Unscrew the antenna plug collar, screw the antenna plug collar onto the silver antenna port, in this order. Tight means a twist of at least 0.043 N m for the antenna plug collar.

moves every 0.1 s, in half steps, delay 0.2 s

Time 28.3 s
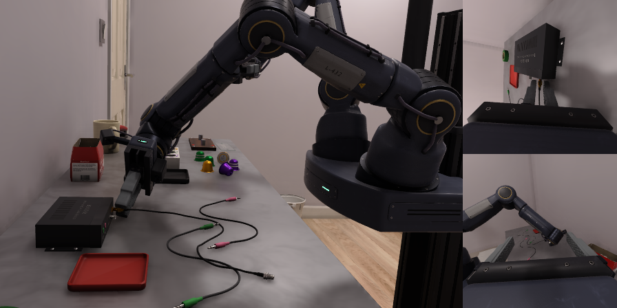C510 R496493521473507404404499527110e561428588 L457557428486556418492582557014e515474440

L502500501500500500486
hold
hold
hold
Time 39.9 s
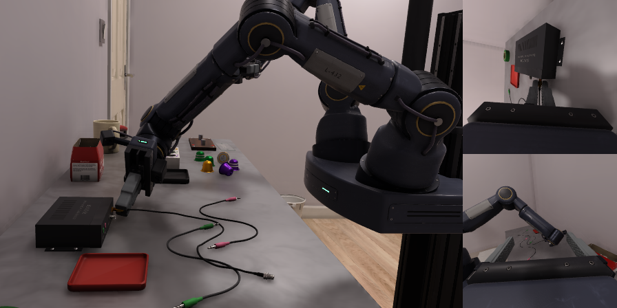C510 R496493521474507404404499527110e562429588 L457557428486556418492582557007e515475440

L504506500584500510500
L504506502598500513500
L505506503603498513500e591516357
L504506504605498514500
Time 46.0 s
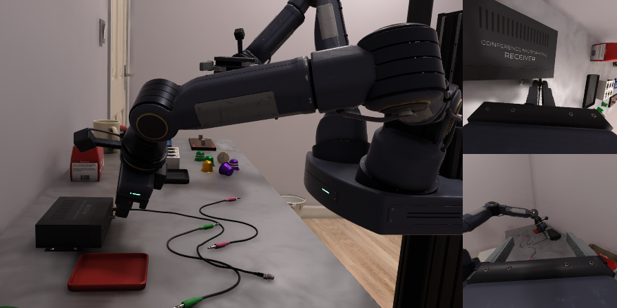C510 R496493521474507404404499526110e563429588 L457557430465575557490437577007e553496382

hold
L506500501
hold
L502498501500500500500
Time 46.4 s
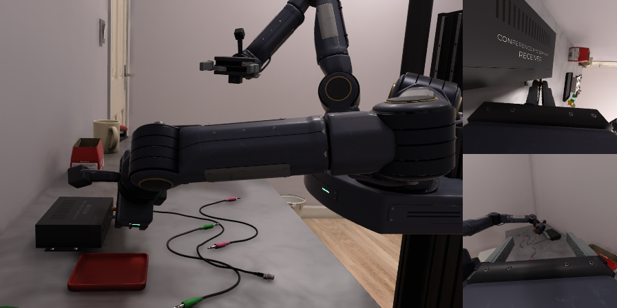C510 R496492521474507404404499526110e562429588 L457556430462556574492419557007e557512380

hold
hold
hold
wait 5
L502498501500500500514
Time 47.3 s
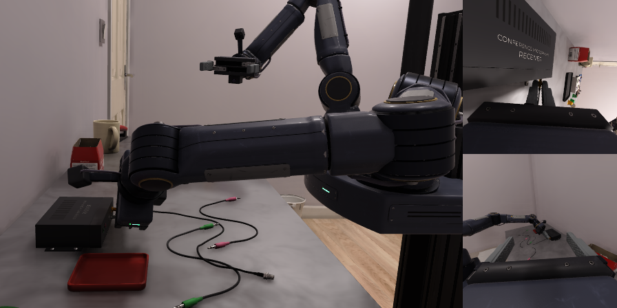C510 R496493521474507404404499526110e562429588 L457556430462556574492419557007e556512380

L502498501500500500507
hold
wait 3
L502500501487500498500
L502500501467502495500
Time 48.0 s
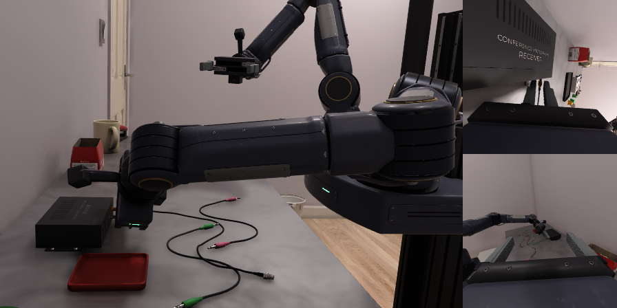C510 R496493521474507404404499527110e562429588 L457556430462556574492419557014e556512380

L504502502441502489500
L504502502418500486500
L504502497404500486500
L503498495394500485500
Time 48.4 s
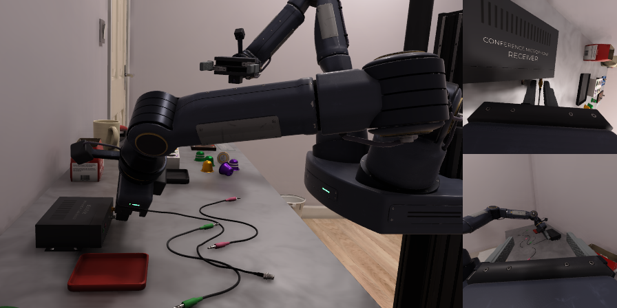C510 R496492521473507404404499527110e562429588 L457557430467578554488440579014e553499382

L503496495392500484500
L501494494391500486500e405440643
L501494494395500486500
L501494494402500487500
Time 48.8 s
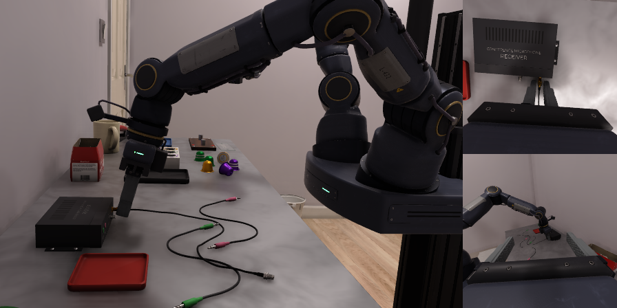C510 R496493521474507404404499527110e562429588 L458558429477596483486514598014e537470403

L501494498412500488500
L502496501431500490500
L504498502454500493500
hold
